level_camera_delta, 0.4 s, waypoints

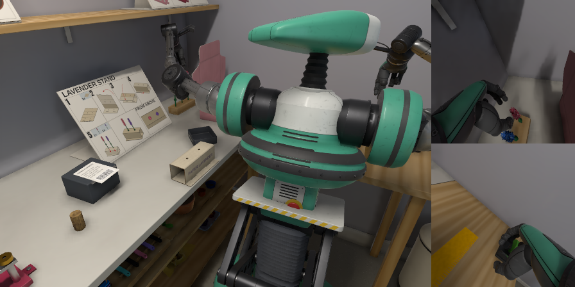R 571 327 930, -2 100 -1, 43 2 90, 35, tips 15 21 124, 24 72 125, 6 72 125, -10 40 66, -21 39 59. L -168 335 1424, 25 97 5, 23 0 -97, 35, tips 15 -22 124, 24 -72 125, 6 -72 125, -10 -40 66, -21 -39 60. Base. Camera 556, -1 49 87, 100 2 0

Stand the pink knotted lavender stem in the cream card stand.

R500500500500500500501t500500500i500500500m500500500r500500500l500500500 L508539505500500500491t500493499i499504499m500503499r500500498l500500498
